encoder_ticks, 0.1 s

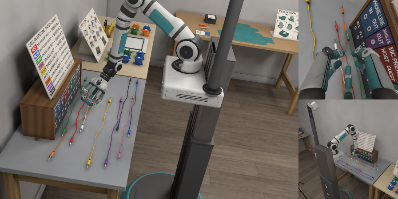R joints 17 53 121 -73 -43 117, 551 21 133, 46 54 -71, 58 -78 -22, 39, tips 0 -28 147, 26 -8 147, 16 22 147, -16 22 147, -26 -8 146. Torso joints 908. Camera 221 1493 1169, 0 -84 -55, -99 -8 13
2241,2647,3420,1216,1561,3379,39,0,-28,147,26,-8,147,16,22,147,-16,22,147,-26,-8,146,908

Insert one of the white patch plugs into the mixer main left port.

2256,2684,3350,1057,1550,3430,39,0,-28,147,26,-8,146,16,22,147,-16,22,147,-26,-8,146,908
